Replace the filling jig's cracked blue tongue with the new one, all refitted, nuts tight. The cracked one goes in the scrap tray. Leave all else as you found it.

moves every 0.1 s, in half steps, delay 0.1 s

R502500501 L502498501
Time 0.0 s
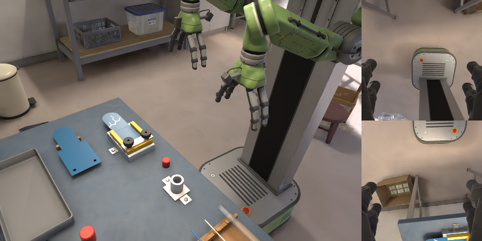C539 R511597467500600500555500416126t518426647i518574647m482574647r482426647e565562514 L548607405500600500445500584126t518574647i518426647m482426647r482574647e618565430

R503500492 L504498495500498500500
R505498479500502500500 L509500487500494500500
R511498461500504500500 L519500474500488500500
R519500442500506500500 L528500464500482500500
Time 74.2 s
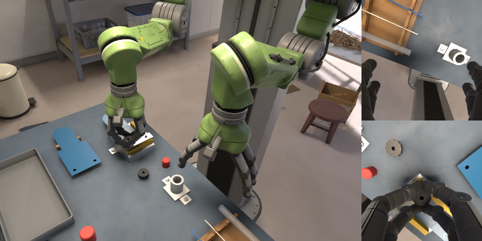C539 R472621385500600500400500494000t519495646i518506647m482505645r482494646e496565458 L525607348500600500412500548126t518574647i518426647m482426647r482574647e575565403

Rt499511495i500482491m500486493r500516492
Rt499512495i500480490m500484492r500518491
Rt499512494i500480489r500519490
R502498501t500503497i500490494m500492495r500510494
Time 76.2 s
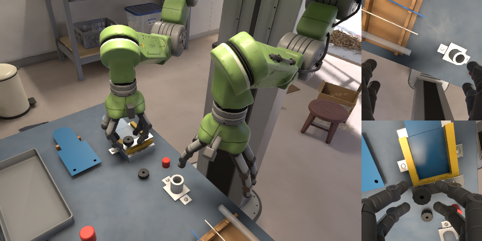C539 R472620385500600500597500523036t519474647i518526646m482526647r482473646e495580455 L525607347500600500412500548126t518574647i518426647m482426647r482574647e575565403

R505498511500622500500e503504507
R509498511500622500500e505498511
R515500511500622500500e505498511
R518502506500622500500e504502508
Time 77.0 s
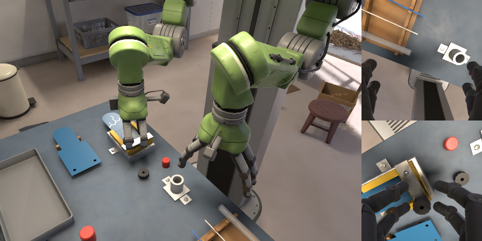C539 R476621385500600500514500401036t519474647i518526646m482526647r482473646e496581457 L525607348500600500412500548126t518574647i518426647m482426647r482574647e575565403

R501500496
hold
hold
R501500506t500503500i500498500m500497500r500503500
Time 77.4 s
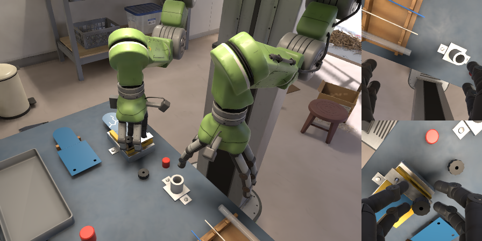C539 R476621384500600500492500400036t519474647i518526646m482526647r482473646e496581455 L525607347500600500412500548126t518574647i518426647m482426647r482574647e575565403

R501500506498498499500t500505500i500496500m500495500r500505500
Rt500505500m500495500
R502498501500498500500t500505500i500496500m500495500r500505500
Rt500505500i500496500m500498500r500505500
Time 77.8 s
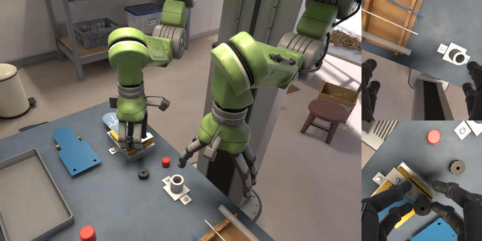C539 R476621385500600500493500400027t519479647i518523646m482522647r482478646e496582456 L525607347500600500412500548126t518574647i518426647m482426647r482574647e575565403

R502500501500498500500t500505500i500496500m500501500r500505500
R500500503500496500500t500505500i500496501m500501500r500499500
Rt500505500i500496501r500499500
R500500503500498500500t500505500i500495500
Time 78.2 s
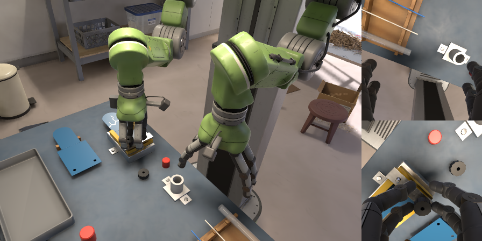C539 R476621385500600500495500400017t519486647i518518647m482522647r482479647e496581456 L525607348500600500412500548126t518574647i518426647m482426647r482574647e575565403

R502500501500498500500t500505500i500494500
Rt500505500i500494500
R502498501500498500500t500505500i500494500
Rt500505500i500494500
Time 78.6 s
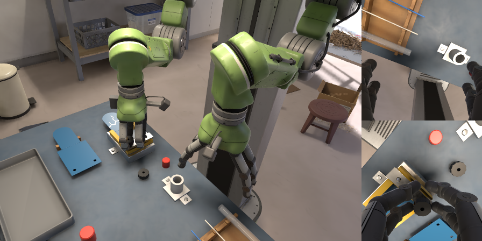C539 R476621385500600500496500400002t519493647i518511647m482522647r482479647e496581456 L525607347500600500412500548126t518574647i518426647m482426647r482574647e575565403

R500498503500490500500i500494500
R499500509500448500500t500502499i500497499m500497499r500503499
R496500516500406500500t500506497i500491495m500489497r500511497
R493498520500384500500t500504498i500494497m500493498r500508498
